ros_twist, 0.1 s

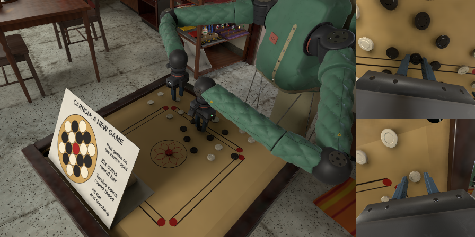R 658 -69 27, 0 0 -100, -92 -39 0, 42. L 650 180 25, 1 0 -100, 28 -96 0, 30. Base. Camera 1083 918 819, -30 -69 -66, -92 38 2

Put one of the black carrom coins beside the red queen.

right_twist: {linear: {x: 0.000, y: 0.000, z: 0.000}, angular: {x: 0.00, y: 0.00, z: 0.00}}
right_gripper: {position: 0.042}
left_twist: {linear: {x: 0.118, y: 0.044, z: 0.042}, angular: {x: -0.01, y: -0.01, z: 0.11}}
left_gripper: {position: 0.023}
cmd_vel: {linear: {x: 0.000, y: 0.000}, angular: {z: 0.00}}
